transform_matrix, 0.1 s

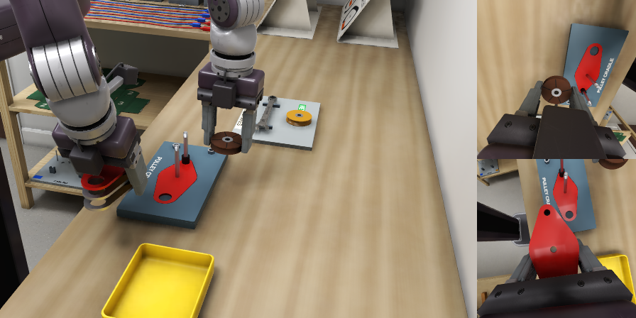R 374 -166 99, -5 40 -92, 100 10 -1, 68. L 488 4 102, -2 0 -100, -100 -3 2, 55. Base. Camera 725 -704 517, -25 82 -52, 95 32 4
right matrix: -0.084 0.995 -0.050 0.374 0.912 0.097 0.399 -0.166 0.402 -0.012 -0.915 0.099; gripper: 0.068
left matrix: 0.030 -0.999 -0.025 0.488 -1.000 -0.030 0.001 0.004 -0.002 0.025 -1.000 0.102; gripper: 0.055
base: 0.000 0.000 0.000

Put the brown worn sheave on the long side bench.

right matrix: -0.084 0.995 -0.051 0.374 0.911 0.097 0.400 -0.166 0.403 -0.013 -0.915 0.100; gripper: 0.058
left matrix: 0.029 -0.999 -0.014 0.525 -1.000 -0.029 0.002 0.012 -0.002 0.014 -1.000 0.080; gripper: 0.045
